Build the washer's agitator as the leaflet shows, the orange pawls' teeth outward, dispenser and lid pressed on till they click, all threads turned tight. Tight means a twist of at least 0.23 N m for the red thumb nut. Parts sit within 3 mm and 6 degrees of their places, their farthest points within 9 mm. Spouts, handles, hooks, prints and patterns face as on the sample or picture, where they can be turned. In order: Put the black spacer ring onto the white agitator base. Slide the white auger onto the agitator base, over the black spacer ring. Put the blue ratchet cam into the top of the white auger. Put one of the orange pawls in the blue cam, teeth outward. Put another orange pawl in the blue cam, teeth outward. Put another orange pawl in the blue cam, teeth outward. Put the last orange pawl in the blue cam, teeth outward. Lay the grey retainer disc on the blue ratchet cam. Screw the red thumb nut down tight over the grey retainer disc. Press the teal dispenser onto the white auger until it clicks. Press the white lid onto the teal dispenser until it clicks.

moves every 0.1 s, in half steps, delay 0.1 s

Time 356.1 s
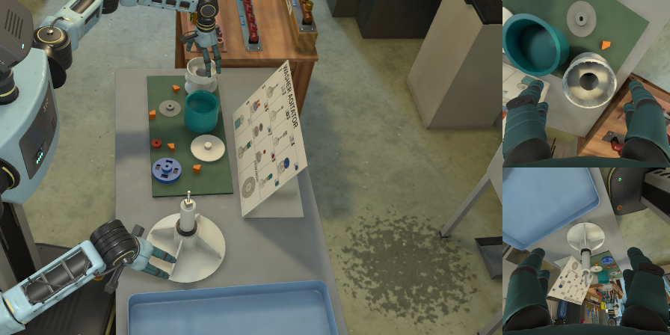C552 R472787414515591539407500536112t519434631i519566631m481566631r481434631e400757354 L496829623500600500445500584112t519567631i519433630m481433630r481567630e422760604

hold
hold
hold
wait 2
L499498496
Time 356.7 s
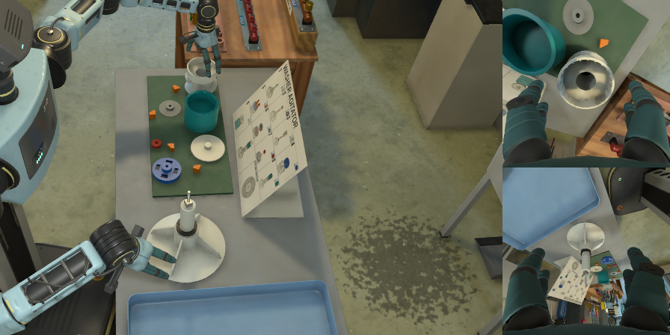C552 R472787414515591539407500536112t519434631i519566631m481566631r481434631e400757354 L496830624500600500445500584112t519567631i519433630m481433630r481567630e422760604

hold
hold
hold
L496512497
L497524496500498500500
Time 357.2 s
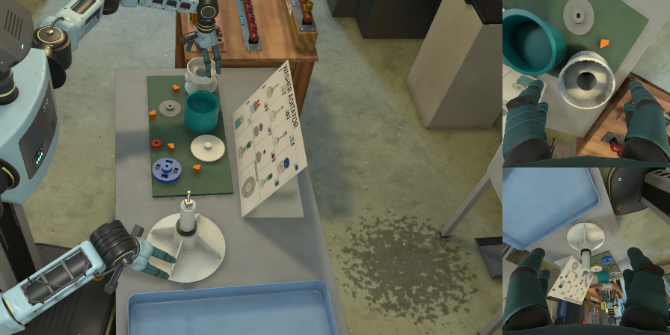C552 R472787414515591539407500536112t519434631i519566631m481566631r481434631e400757354 L496830623500600500445500584112t519567631i519433630m481433630r481567630e423760604

L497534496
L496536497
L496536499
L496534499
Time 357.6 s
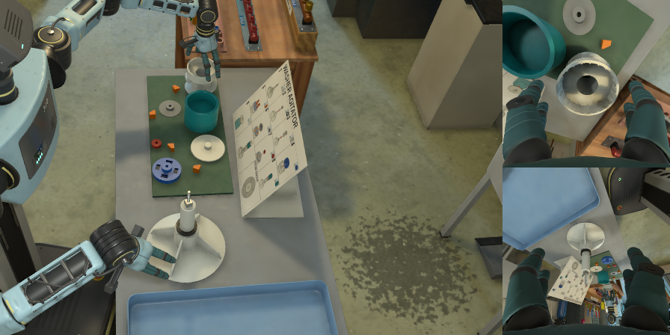C552 R472787414515591539407500536112t519434631i519566631m481566631r481434631e400757354 L496835623500600500444500583112t519567631i519433630m481433630r481567630e424761604

L496532499
L498528498
hold
Le508498499
